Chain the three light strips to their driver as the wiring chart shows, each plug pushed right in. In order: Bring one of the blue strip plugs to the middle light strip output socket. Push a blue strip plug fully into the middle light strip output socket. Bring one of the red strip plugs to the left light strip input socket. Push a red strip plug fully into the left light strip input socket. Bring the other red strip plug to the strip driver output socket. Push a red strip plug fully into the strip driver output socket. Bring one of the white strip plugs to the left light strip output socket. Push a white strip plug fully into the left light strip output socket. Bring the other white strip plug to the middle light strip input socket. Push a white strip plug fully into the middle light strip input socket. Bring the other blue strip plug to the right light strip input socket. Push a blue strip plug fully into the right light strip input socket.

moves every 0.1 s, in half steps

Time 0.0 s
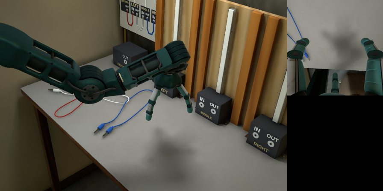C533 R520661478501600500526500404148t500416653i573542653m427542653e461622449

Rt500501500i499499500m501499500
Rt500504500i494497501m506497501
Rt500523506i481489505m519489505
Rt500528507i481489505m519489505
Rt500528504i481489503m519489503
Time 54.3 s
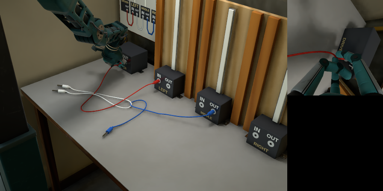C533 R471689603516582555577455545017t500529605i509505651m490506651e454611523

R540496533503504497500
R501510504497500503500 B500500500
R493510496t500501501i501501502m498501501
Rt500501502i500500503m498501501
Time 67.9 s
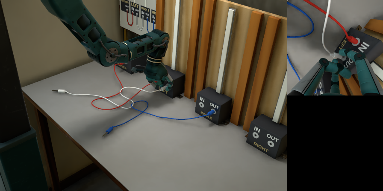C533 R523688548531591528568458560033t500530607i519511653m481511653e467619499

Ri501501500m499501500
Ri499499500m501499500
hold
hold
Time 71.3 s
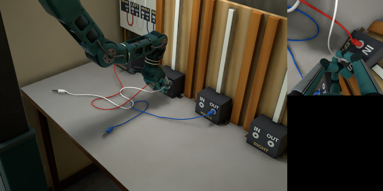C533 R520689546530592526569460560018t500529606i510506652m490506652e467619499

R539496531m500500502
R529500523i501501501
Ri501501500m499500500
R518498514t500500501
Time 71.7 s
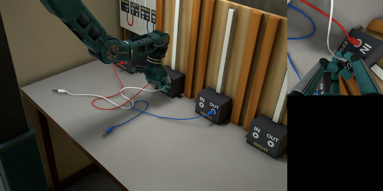C533 R522689548530592526569460560018t500529604i510506652m490506653e469618501

R510498508i502501500m498501500
R507498502t500501502
R504498501i502501501
R502498501i502501502
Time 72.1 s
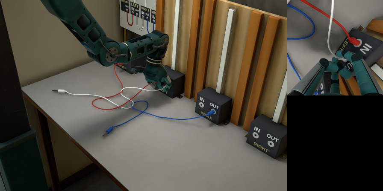C533 R522689548531591527569459560020t500529606i511506652m489506652e467619500

hold
Rt500499497i499499500m501500500
Rt500499498m502499501
Ri509505500m492505500
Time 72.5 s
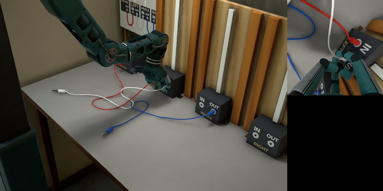C533 R522689548531591527569458559019t500529604i511506653m489506653e467619499

Ri508505499
Rt500500501m492505499
R502500499i508505499m492504499
Rt500501502i504502501m497502500
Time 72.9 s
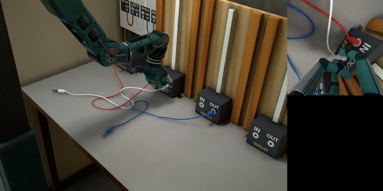C533 R522689548532591527569458559033t500529605i520511652m480511652e467619500

Ri501501501
Rm501499501
hold
hold
hold
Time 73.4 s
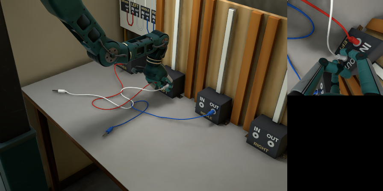C533 R522689548532591527569458559035t500530606i521512653m480512652e467619499

R492486494
R478472489501498498500
R448468485503484489500
R417472483507470481500
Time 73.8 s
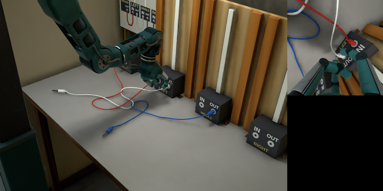C533 R515683546534589531562454563035t500530606i521512653m480512652e461623495

R397482488502454479500
R392492498497444480500
R397498509491436484500
R404500514488436487500
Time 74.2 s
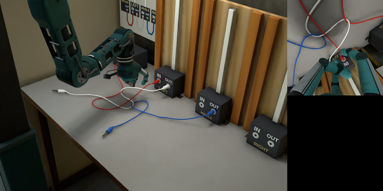C533 R493681546530585543525450583035t500530607i521512653m480512652e444630483

R410500518484436488500
R412502518484436488500
R414500519484436488500
R414500519482436488500
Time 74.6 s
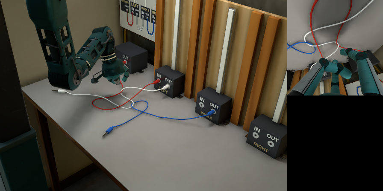C533 R474681550518588544479460589035t500530606i521512653m480512652e438631479

R414498519483436490500
R414500519483436492500
R416500521482436496500
R416500521482436501500
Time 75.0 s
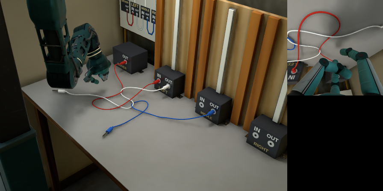C533 R455681554503593536438473574035t500530607i521512653m480512652e435631480

R415500521482436509500
R415500521481438515500
R413502524482440524500
R411506524481442528500
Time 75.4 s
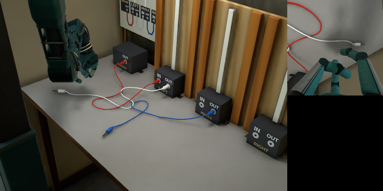C533 R436682558478596519414472543035t500530606i521512653m480512652e434630488

R409512523487446528500
R410516520496452524500
R421520515503464518500
R439520510506476513500
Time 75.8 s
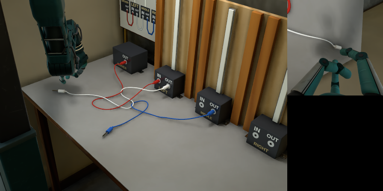C533 R418686561460591506410460516035t500530606i521512653m480512652e432628495

R460516505504488507500
R478510504
R490504503
hold
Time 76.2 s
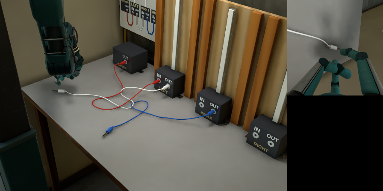C533 R413687562458591506410458513035t500530606i521512653m480512652e431628495

hold
hold
R500520500
R500538500
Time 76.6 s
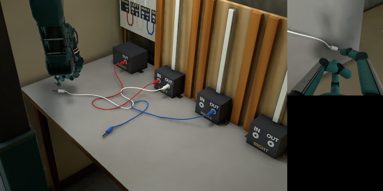C533 R413690562458591506410458513035t500530606i521512653m480512652e431628496

R500544500500498500500
R500540500
R500534500
R500524500
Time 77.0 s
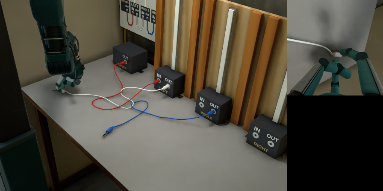C533 R413698562458590505410457512035t500530607i521512653m480512652e430627496

R500514500
R500510500
hold
hold
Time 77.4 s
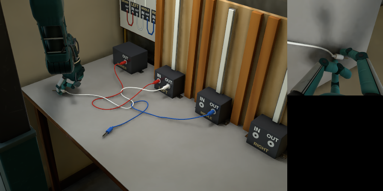C533 R413700562458591505410458512035t500530606i521512653m480512652e430627497

hold
Ri492495500m508495500
hold
Ri491495500m508495500
Rm507496499
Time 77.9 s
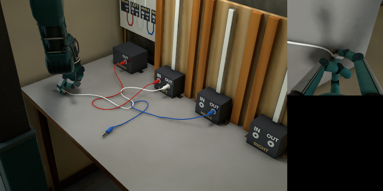C533 R413700562458591506410457512025t500530607i514508653m486508653e430627497

Ri493496499m510494498
Ri490494497m511493497
Ri487493495m513492495
Ri485491492m514492492
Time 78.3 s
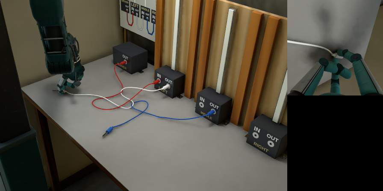C533 R413699562458590506410457512023t500530606i513508655m488507655e430627497

Ri485491491m513493492
Rm511494493
hold
hold
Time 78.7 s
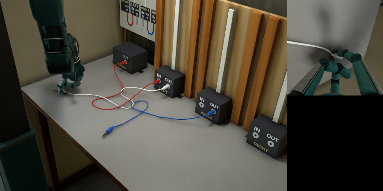C533 R413699562458590506410457512023t500530606i512507654m487507654e430627497

R502496499
R502486499
R500468500
R500454500
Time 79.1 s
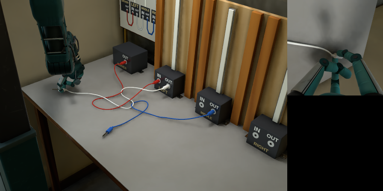C533 R413696562458591506410458512022t500530607i512507654m487507654e430628496

R500450500
R500456500
R500472500
hold
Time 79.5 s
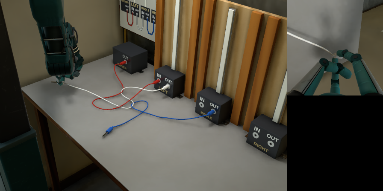C533 R413687562458591506410458512023t500530606i512507654m487507654e431628495

hold
hold
R512492492500502500500
R531484485499506498500
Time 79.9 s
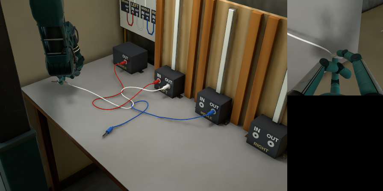C533 R415686561458591506410458513022t500530607i512507654m487507654e431628495

R559478472496516493500
R580476460496528485500
R592480450501536479500
R596488449508542475500
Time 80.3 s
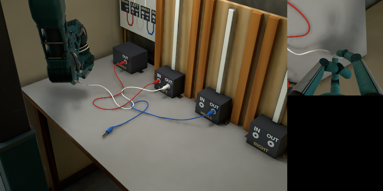C533 R433682553471595513411468532023t500530606i512507654m487508654e434630487

R596494449511546472500
R592498450511548472500
R589500453510552475500
R587500456511554478500
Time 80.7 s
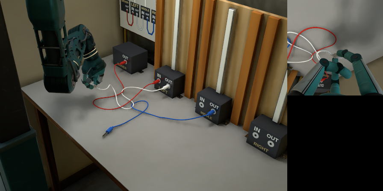C533 R453681543496596528423480561022t500530607i512507654m487508654e434632474

R585500456510554483500
R587502456511556487500
R587502456511558493500
R590500457510558497500
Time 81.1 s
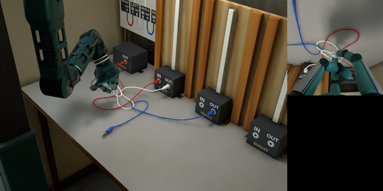C533 R472681534516593533453478585023t500530606i512507654m487508654e433632468

R591500455510558499500
R593500454511558501500
R595500453511558501500
R596500455511556503500
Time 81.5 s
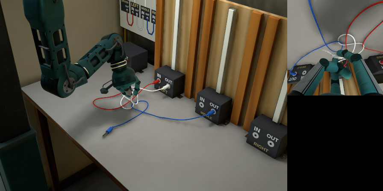C533 R492681524528591531492470595022t500530607i512507654m487508654e434632471

R598500455511556503500
R597500453511556503500
R597500453513556503500
R599502452513556503500
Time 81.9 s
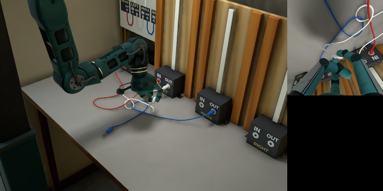C533 R513682514537589527531461587023t500530606i512507654m487508654e442631476

R603504451512556505500
R601508452511552509500
R598516457511544511500
R591522467511536509500
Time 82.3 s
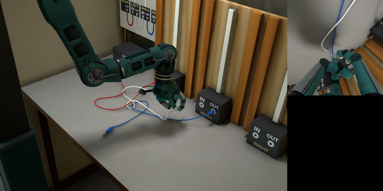C533 R535684504539590521562458567022t500530607i512507654m487508654e459627481

R576522490507524504500
R558516509504512501500
R536508517
R518504514
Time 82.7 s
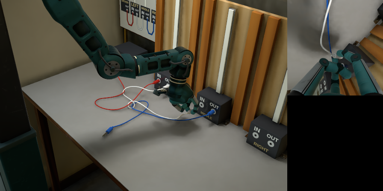C533 R546688506539590520568457560023t500530606i512507654m487508654e472621483

R506502509
hold
hold
hold
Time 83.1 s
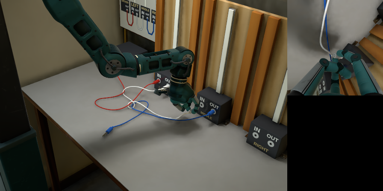C533 R546688506539590520567457560022t500530607i512507654m487508654e473621484

hold
R506500507
R511500511500502500500
R514500513
R513500511
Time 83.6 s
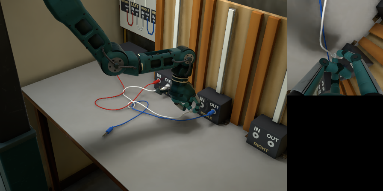C533 R548688508540590520568457560023t500530606i512507654m487508654e476619485

R510500508
R510498508
R510498508
R511500509
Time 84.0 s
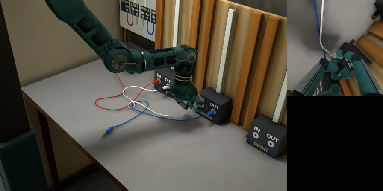C533 R550688510540590520568457560022t500530607i512507654m487508654e478617487

R511500509
R511500509
R511500509
R513498511
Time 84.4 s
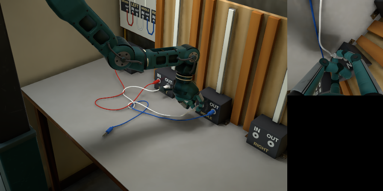C533 R551688511539590519568458560022t500530606i512507653m487507654e481616488

R513498511
hold
hold
hold
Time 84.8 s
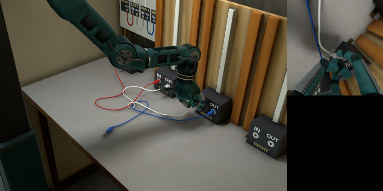C533 R553688512539590519568457560022t500530607i512507653m487508654e482615488

Rt500500499i506503500m496502500
Ri508505499m493504500
Rm491505500
Rt500500501i506504500m495503500
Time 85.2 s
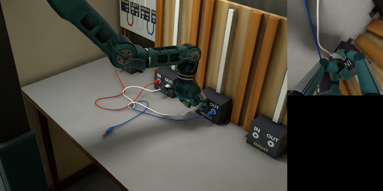C533 R553688513540590520568457560031t500530606i518510652m481511654e482614489

Ri502501500m500500499
Ri499500500
hold
hold
